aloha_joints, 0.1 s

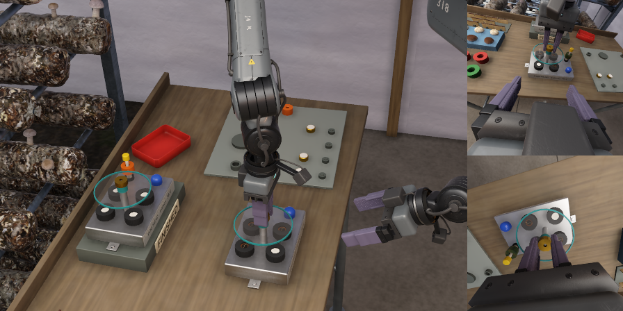R joints 87 17 -131 95 -48 -6 -155, 421 -116 121, 0 1 -100, 62 79 0, 25. L joints 23 41 -109 120 52 -30 21, 277 11 162, 66 -56 -50, -64 -77 0, 94. Torso joints 638. Base. Camera 798 893 1111, -24 -75 -61, -94 33 -5
[0.395, 0.720, -1.897, 2.086, 0.908, -0.523, 0.374, 1.00, 1.526, 0.303, -2.283, 1.666, -0.845, -0.104, -2.707, 0.27, 0.638, 0.000, 0.000, 0.000]

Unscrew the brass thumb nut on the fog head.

[0.395, 0.720, -1.897, 2.087, 0.909, -0.524, 0.373, 1.00, 1.556, 0.277, -2.336, 1.674, -0.801, -0.091, -2.948, 0.41, 0.638, 0.000, 0.000, 0.000]
